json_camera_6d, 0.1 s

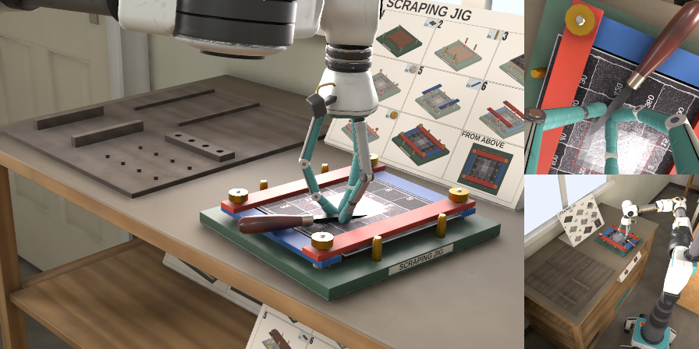R 105 52 1145, -3 94 35, -46 -32 82, 6, tips 0 -13 199, 1 5 199, -8 5 199. Base. Camera 508, 0 -93 -36
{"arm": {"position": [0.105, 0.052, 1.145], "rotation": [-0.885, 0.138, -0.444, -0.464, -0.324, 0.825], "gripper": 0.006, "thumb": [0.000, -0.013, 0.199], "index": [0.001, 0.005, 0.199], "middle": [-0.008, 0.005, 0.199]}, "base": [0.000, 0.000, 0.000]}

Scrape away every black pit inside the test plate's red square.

{"arm": {"position": [0.070, 0.036, 1.189], "rotation": [-0.634, 0.247, -0.733, -0.773, -0.229, 0.591], "gripper": 0.000, "thumb": [0.000, -0.006, 0.198], "index": [-0.003, -0.001, 0.196], "middle": [-0.002, 0.002, 0.197]}, "base": [0.000, 0.000, 0.000]}
